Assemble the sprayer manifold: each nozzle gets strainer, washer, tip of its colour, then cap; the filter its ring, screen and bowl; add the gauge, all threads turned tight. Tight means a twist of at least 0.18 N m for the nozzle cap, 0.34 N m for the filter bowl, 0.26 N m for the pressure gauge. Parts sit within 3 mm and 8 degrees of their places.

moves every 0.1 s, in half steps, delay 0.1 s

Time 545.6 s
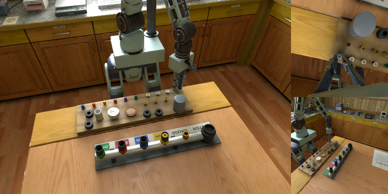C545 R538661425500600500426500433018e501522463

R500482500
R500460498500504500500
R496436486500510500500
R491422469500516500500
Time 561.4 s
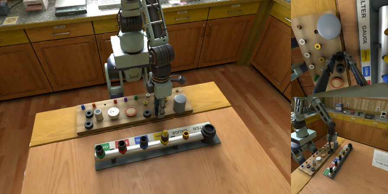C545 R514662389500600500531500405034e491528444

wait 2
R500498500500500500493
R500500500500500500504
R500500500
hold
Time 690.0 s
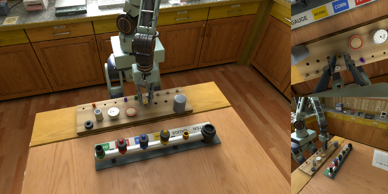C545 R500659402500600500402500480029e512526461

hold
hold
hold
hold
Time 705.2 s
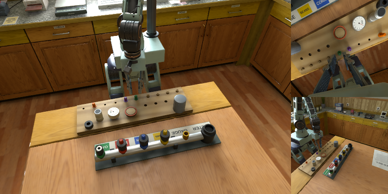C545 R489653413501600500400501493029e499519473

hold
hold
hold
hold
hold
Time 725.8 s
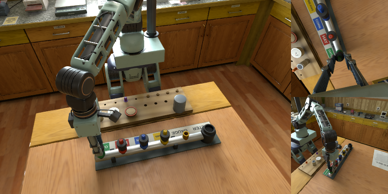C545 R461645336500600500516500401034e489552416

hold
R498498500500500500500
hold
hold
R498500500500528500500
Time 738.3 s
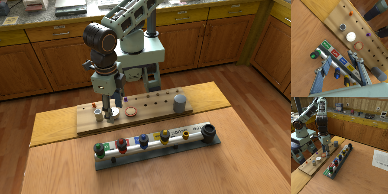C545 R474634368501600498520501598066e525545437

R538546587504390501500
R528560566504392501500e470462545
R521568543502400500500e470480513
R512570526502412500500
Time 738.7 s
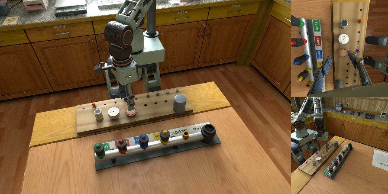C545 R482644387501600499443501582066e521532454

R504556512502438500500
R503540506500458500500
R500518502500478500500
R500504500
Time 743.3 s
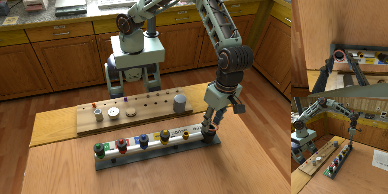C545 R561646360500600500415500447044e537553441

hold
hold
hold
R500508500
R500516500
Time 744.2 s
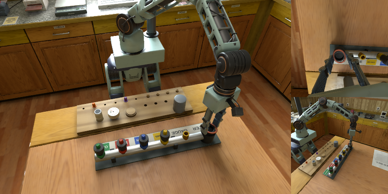C545 R561650360501600500415501448052e538554440

hold
hold
R498502500
R500504500
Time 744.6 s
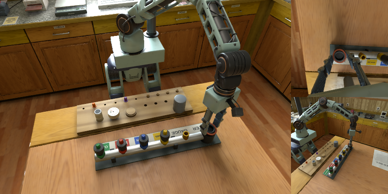C545 R561650360501600500415500448052e539554440

R500506500
R500508500
R500510500
R500508500
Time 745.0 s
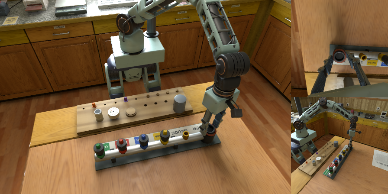C545 R561651360501600500415500448052e539555440

R500504500
hold
hold
R500500500500500500508
hold
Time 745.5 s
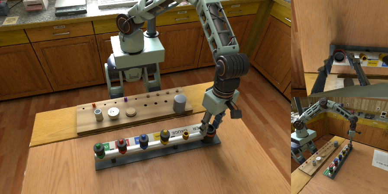C545 R561652360501600500415500448052e539555440

hold
hold
R500502500
R500504500
R500508500
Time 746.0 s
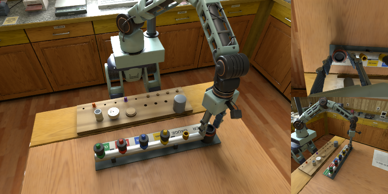C545 R561652360501600500415500448060e539555440

R500508500
R500508500
R500508500
R500508500500500500508
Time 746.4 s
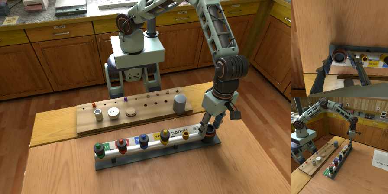C545 R561654360501600500415500448060e539556440

hold
hold
hold
hold
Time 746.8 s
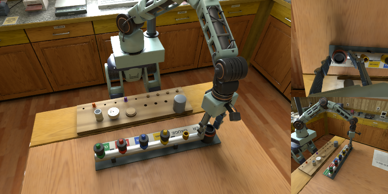C545 R561655360501600500415500448068e539556440

hold
R500498500500504500500
R500496500500508500484
hold
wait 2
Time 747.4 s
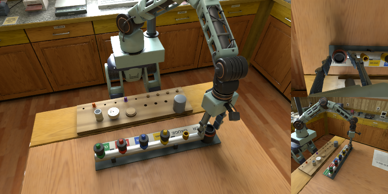C545 R561654360501600500413500451059e539556440

R500500500
hold
R500500500500500500497
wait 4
R500500500500500500512
hold
hold
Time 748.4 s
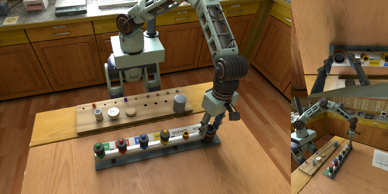C545 R561654360501600500413501451057e539556440

hold
hold
hold
R500480500
R496460501500502500475
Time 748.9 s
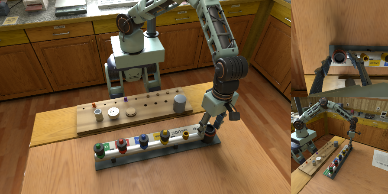C545 R561654360501600500413501451066e539556440

R481452505500512500500
R459456508500524500500
R425470515500528500500
R398484522502528502500e473458522
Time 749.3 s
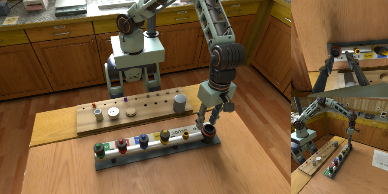C545 R555644361501600500408501461041e536550443

R383492526502524502500e469458521
R381496526500520500500e464460518
R381498526500522500500e462466514
R381498526500526502500e463472510
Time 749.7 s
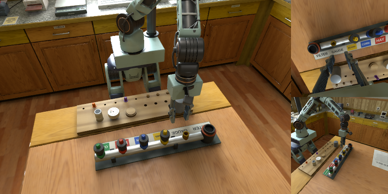C545 R529643367501600500402501479041e529541447

R383500526500528502500e464476505
R383500526502528502500e466480501
R381500526502530502500e465484495
R379500527500530502500e465486493
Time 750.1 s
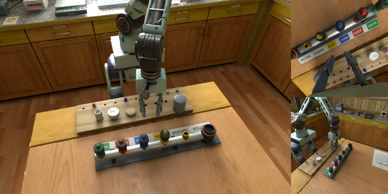C545 R502643372501600500400501500041e520535449

R379500527500526502500e466488491
R381500526500524502500e465492485
R382502524500522502500e464496479
R380504524500522502500e462502475
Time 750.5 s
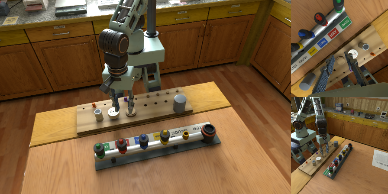C545 R476643378501600500402501520041e512532447

R390508525500524500500e465506471
R408512520500526500500
R435514514500526502500
R465516507500522502500
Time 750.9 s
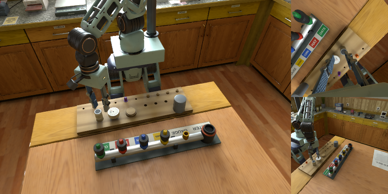C545 R453645382502600500408502539041e504533440

R486510504500512502500
R496504501500504502500
hold
hold
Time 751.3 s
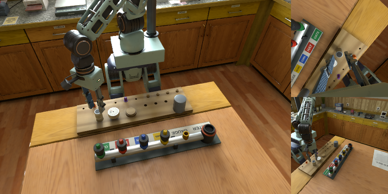C545 R450647383501600500411501546041e503534438

hold
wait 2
R500514500
R500528500
R500532500
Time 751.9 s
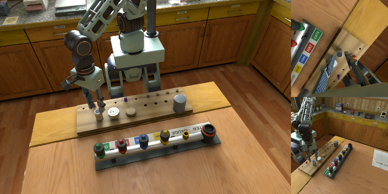C545 R450648383501600500411501546041e503535437

R500530500
R500528500
R500524500
R500514500
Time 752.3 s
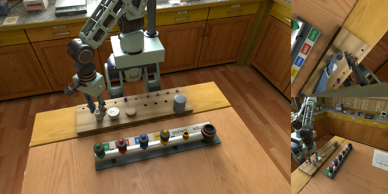C545 R450655383500600500411501546041e503537433

hold
hold
R500500500500500500485
hold
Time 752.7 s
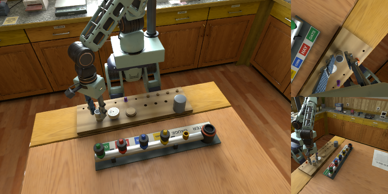C545 R450657383501600500411501546041e502538433

hold
hold
hold
hold
R500480500500500500496
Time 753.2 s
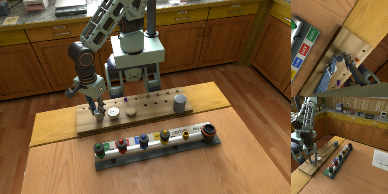C545 R450657383501600500411501546029e502538432

R500458500
R502432500500494500500e505478534
R508414497500486500500e505472546
R523402494502478500500e501466557
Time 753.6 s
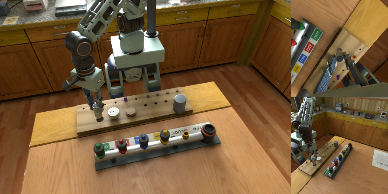C545 R451646383500600499410501543029e503534437

R543402491502470500500e501466561
R578434484502466500500e512478551
R606476478502468500500e523492533
R617498472500472500500e531500520
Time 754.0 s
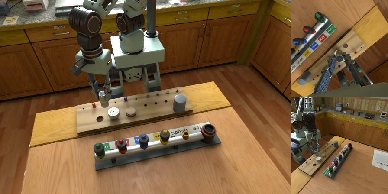C545 R463629380500600500402500522029e504528450

R621502471500474498500e532504513
R619500474500474498500e532506509
R618500476500474498500e533510505
R618500476500474498500
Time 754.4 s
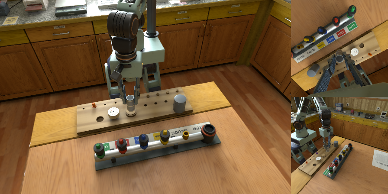C545 R490629374500600500400500501029e511528453

R615502474500474498500
R617502474500474498500
R617500474500476498500
R619500474500476498500e543530487
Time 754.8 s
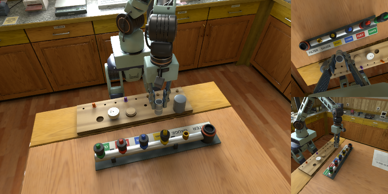C545 R516629369500600501402500481029e519532453

R617500474500476500500
R619502474498476500500
R613504475498480498500
R606506476500480498500
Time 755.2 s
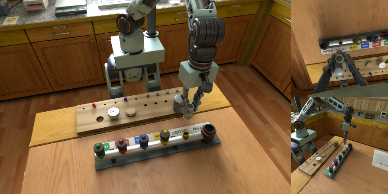C545 R542629364499600500407500464029e529540449

R592510478500480498500
R564516484500480498500e524532482
R535516493500482498500e515520492
R514510498500490498500
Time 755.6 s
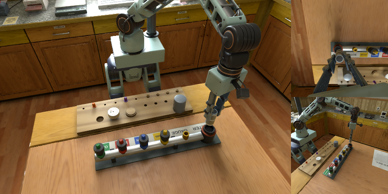C545 R560632360500600501413500450029e535549443

hold
hold
hold
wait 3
R500512500
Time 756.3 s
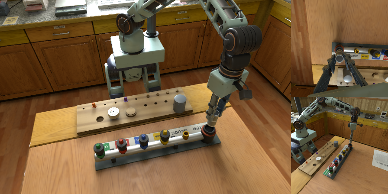C545 R561632360500600500415500448029e536550443

R500526500
R500532500
R500528500
R500524500
